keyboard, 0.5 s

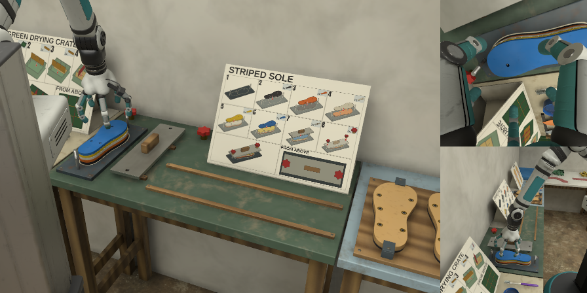R -344 648 1266, 2 98 19, -100 1 6, 120, tips 0 -71 147, 63 -21 147, 39 53 147, -40 55 147, -64 -20 147. Base. Camera 767, 1 52 85, 100 -1 0

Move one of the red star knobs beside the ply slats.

> d7 r15 w29 i5 q15 l4 x36 thumb 0 14 0 index -16 6 0 middle -10 -14 0 ring 10 -13 0 little 17 5 0
